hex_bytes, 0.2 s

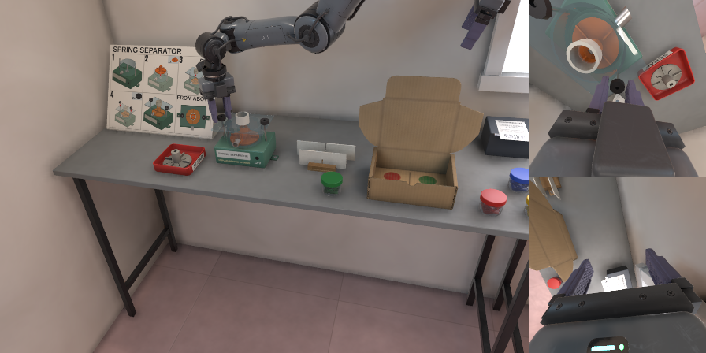R 512 362 1120, -22 94 26, 34 -17 92, 94. L -172 564 1143, 1 100 0, -92 1 -39, 32. Base. Camera 697, -4 57 82, 100 7 0

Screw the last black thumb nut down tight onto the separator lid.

800800800800800800000800800800800800800D3F800800800
